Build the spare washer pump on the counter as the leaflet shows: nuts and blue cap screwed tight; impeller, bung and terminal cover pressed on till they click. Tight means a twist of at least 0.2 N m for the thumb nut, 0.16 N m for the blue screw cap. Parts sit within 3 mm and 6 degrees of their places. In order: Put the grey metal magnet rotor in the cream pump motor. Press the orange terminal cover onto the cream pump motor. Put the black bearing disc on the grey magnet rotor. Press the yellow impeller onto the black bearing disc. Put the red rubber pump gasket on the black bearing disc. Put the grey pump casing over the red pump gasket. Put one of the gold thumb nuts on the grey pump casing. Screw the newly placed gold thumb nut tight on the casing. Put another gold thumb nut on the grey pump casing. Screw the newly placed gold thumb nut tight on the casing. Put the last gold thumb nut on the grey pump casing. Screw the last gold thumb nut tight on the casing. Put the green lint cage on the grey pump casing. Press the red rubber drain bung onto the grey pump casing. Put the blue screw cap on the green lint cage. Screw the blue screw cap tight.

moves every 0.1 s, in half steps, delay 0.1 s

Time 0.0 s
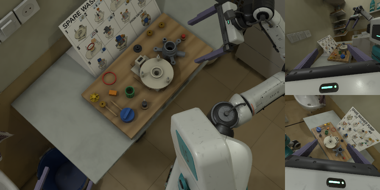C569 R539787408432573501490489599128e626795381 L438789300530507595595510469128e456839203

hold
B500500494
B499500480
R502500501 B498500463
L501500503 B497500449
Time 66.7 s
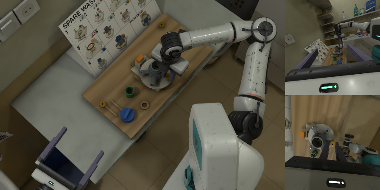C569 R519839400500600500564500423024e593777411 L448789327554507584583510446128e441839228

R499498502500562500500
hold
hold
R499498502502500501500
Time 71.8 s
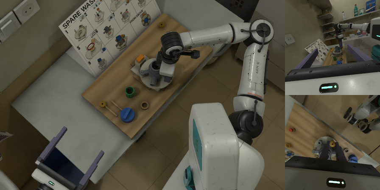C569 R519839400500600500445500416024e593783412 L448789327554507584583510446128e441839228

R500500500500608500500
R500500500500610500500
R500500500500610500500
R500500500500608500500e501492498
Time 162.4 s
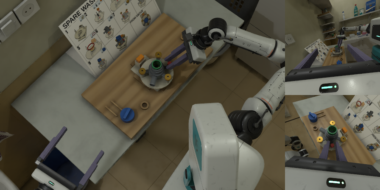C569 R519840414440579491484499599024e628802393 L448789327554507584583510446128e440839228

R500478500503494499500
R495454496511488496500
R484440482521474492500
R469436466531458490500
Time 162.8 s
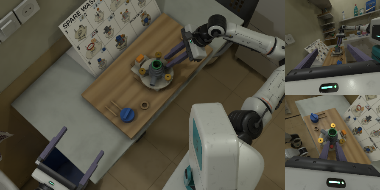C569 R518831412443582491473492596024e625798397 L448789327554507584583510446128e440839228

R452456447539442487500
R440482433542430484540e415426547
R439502430541426482540
R442514434539424483540
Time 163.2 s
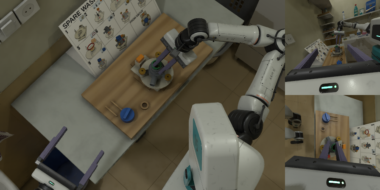C569 R506826399458591493429472565024e607783407 L448789327554507584583510446128e441839228

R445526437534420483540
R446528440531420481540
R446530440526420481525e379454504
R446534440524418482500e378460493
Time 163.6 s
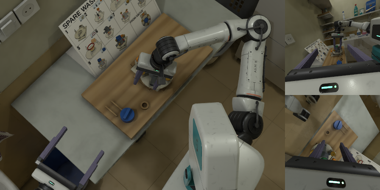C569 R492833384479598496402479496075e581771411 L448789327554508584583510446128e441839228

R446542440520416481500e372476486
R447550438515418481500e371492478
R452558445510430483500e386506474
R462560458507442485500e410516476
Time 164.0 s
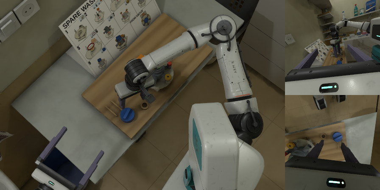C569 R481845372496600499420496441075e553768407 L448789327554508584583510446128e441839228

R477554474502460490500
R490542489501476494500
R497524497501488498500
hold
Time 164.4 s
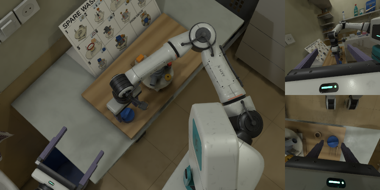C569 R478852369501600500431500428075e543772404 L448789327554508584583510446128e441839228

hold
R499498502
R499502502
R500514500
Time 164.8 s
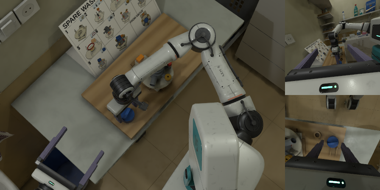C569 R478853369500600500431500428075e543772404 L448789327554507584583510446128e441839228

R498528499
R498532499
R500528500
R500522500501500503500
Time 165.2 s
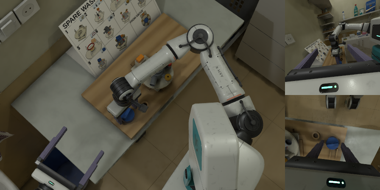C569 R478858369500600500431500428075e542775405 L448789327554507584583510446128e441839228

R500516500
R500508500
hold
hold
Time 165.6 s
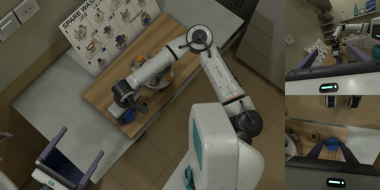C569 R478861369499600500431500428075e542776405 L448789327554507584583510446128e441839228

R500500500500500500460
R500500500500500500460
R500500500500500500460
R500500500500500500460
R500500500500500500490
R500500500500500500490
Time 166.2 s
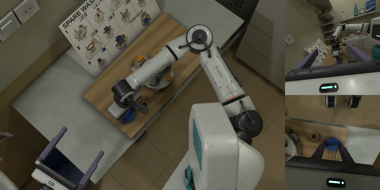C569 R478861369499600500431500428055e542776405 L448789327554507584583510446128e441839228

R500500500500500500490
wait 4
R503480503
R507458510500498500500
R516444523500494500500
R526436538500490500500e546472510
R537434550501488498500
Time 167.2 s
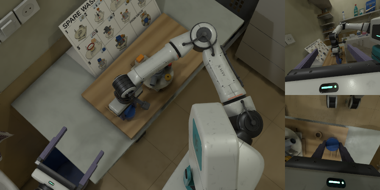C569 R481849374499600500434499425055e549772407 L448789327554507584583510446128e441839228

R541434554501486498500
R541436559499484497500
R544440562499484497500
R544442562501484498500
